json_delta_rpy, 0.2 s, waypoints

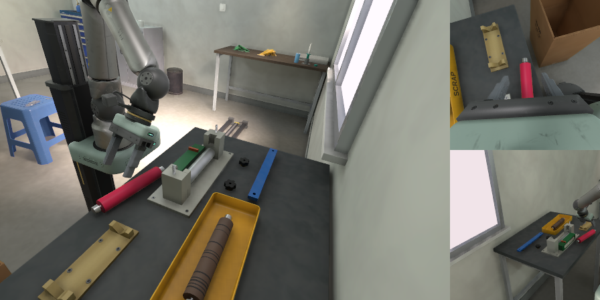R 351 -279 909, -12 -56 -82, -98 20 0, 69. Camera 738 -616 1270, -27 80 -53, 92 37 10

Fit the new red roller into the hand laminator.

{"arm": {"position": {"x": 1.3, "y": 0.2, "z": 0.1}, "rotation": {"roll": 0.0, "pitch": 0.1, "yaw": 0.0}}}
